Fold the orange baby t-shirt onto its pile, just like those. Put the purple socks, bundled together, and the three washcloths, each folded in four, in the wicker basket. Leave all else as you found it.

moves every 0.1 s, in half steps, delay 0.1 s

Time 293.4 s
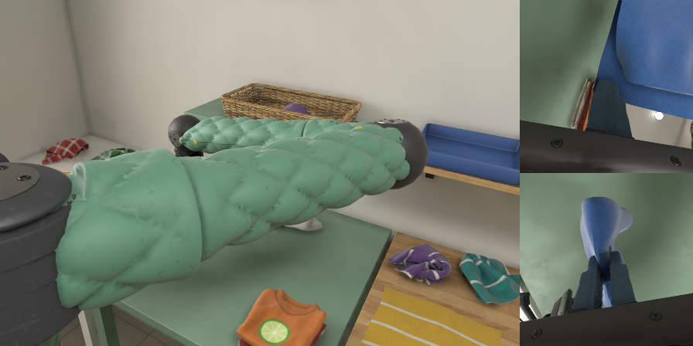C528 R461644472505600508586500449010e555565390 L453664459597526500526403500000e276629460

L535488480
L535486480
L531484482
L529484483
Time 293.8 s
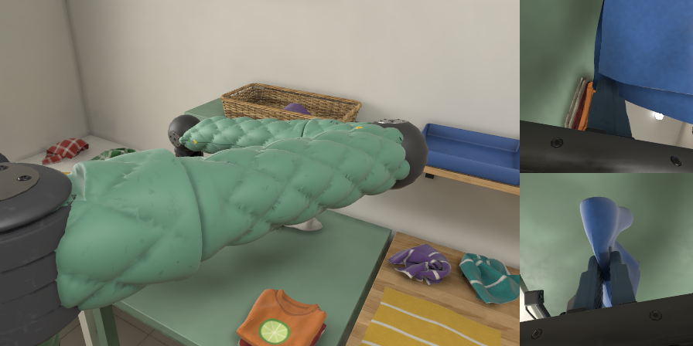C528 R461644472505600508586500449010e555565390 L460662455597526500526403500000e282634461

L526484485
L519486488
L513490491
L506494495
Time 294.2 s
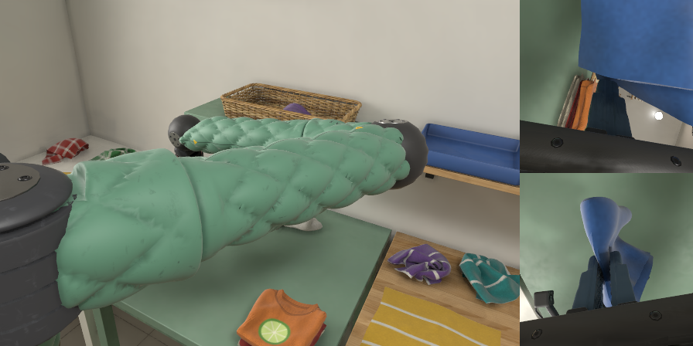C528 R461644472505600508586500449010e555565390 L465660453597526500526403500000e286636461

hold
hold
hold
hold
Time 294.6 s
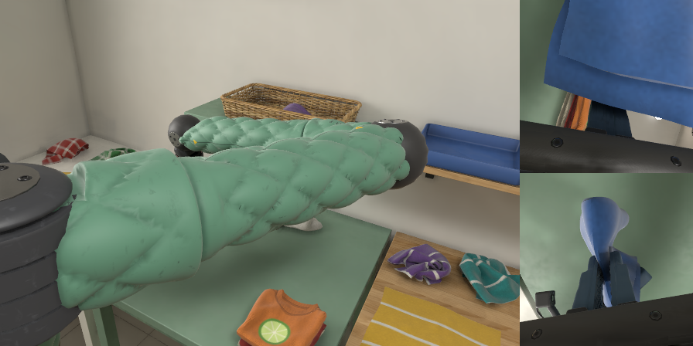C528 R461644472505600508586500449010e555565390 L465660453597526500526403500000e287636461

hold
hold
hold
hold
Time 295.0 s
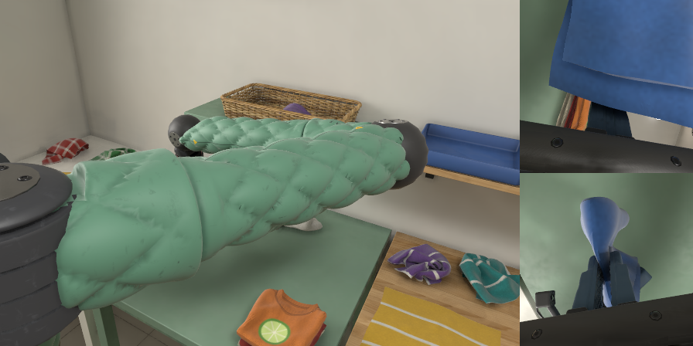C528 R461644472505600508586500449010e555565390 L465660453597526500526403500000e287636461

hold
hold
hold
hold
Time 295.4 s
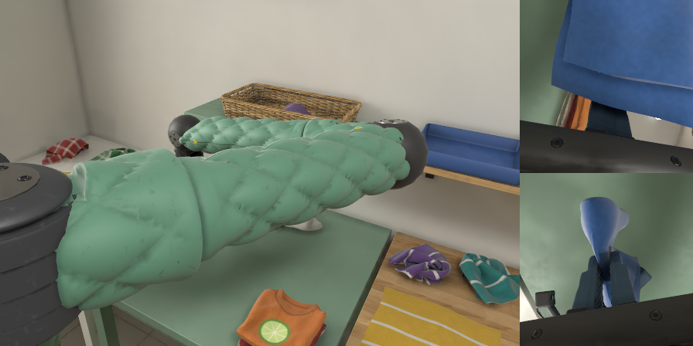C528 R461644472505600508586500449010e555565390 L465660453597526500526403500000e286636461

hold
L494498492
L486500485
L476500479e482492496
L467502474
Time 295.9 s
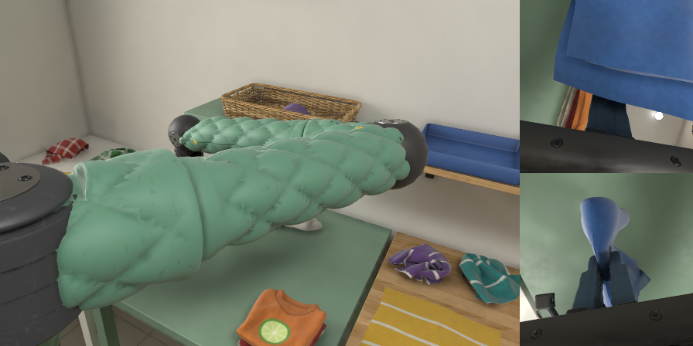C528 R461644472505600508586500449010e555565390 L463660452597526500526403500000e283636459

L460502478
L455504487
L457502499500502504500
L455502509502502508500
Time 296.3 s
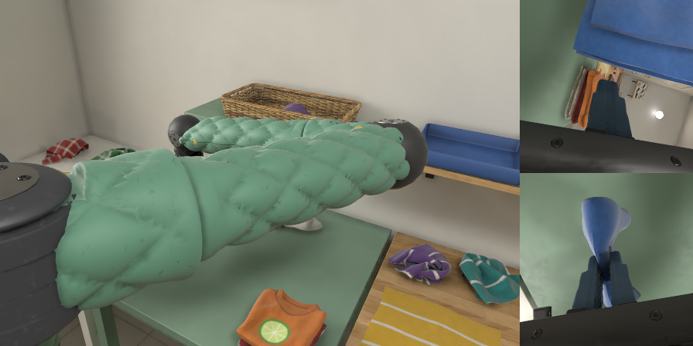C528 R461644472505600508586500449010e555565390 L454661448597526500526403500000e275632457

R502498499 L452502516506502512500
L448502517508502516500
L448500522507504519500
L448500522508504520500
